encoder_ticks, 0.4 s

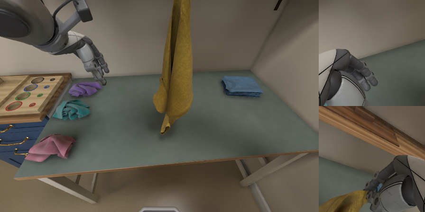R joints 132 54 -76 88 -82 104 -104, 509 -65 1333, 0 0 -100, 96 -28 0, 0, tips 21 61 128, 29 66 138, 6 47 130, -11 51 132. L joints 141 80 -115 129 -90 61 -82, 475 168 1127, 8 -26 -96, -96 -29 0, 39, tips 14 -23 135, 25 -79 136, 6 -79 135, -12 -79 131. Torso joints 647. Base. Head 0 46. Camera 135 1 1347, 69 0 -72, 0 -100 0
3551,2666,1178,3046,1110,3234,868,0,21,61,128,29,66,138,6,47,130,-11,51,132,3655,2961,739,3520,1022,2740,1114,39,14,-23,135,25,-79,136,6,-79,135,-12,-79,131,647,0,0,2048,2049,2570

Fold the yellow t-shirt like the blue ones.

3643,2629,1028,3008,1168,3264,1008,0,22,80,116,21,36,124,6,47,130,-11,52,132,3655,2961,739,3520,1022,2740,1113,39,14,-23,135,25,-79,136,6,-79,135,-12,-79,131,647,0,0,2048,2049,2570
